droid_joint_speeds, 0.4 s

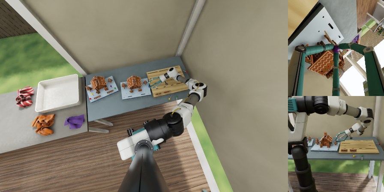R joints 47 66 -86 67 -26 67 45, 484 -301 114, 4 85 -53, -17 53 83, 15, tips 0 -14 199, 12 7 199, -12 7 199. Torso joints 526. Base. Camera 25 -36 1186, 33 -14 -93, -40 -92 -1

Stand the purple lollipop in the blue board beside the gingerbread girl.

[-0.13, -0.31, 0.06, -0.36, 0.07, 0.10, -0.53, 1.00, 0.000, 0.000, 0.000, 0.000, 0.000, 0.000, 0.000, 0.000, 0.000, 0.000, 0.000, 0.000, 0.000]
